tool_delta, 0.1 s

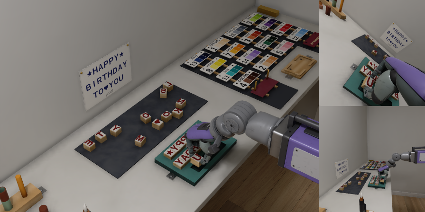R 92 882 836, 0 100 0, -76 0 65, 9, tips 16 25 122, 15 65 123, 7 33 70, -8 29 64, -17 31 56. Base. Camera 1743, -1 64 77, 100 2 0

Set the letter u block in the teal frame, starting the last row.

R499500503500500500491t501513497i502489498m500500500r500500499l501500500
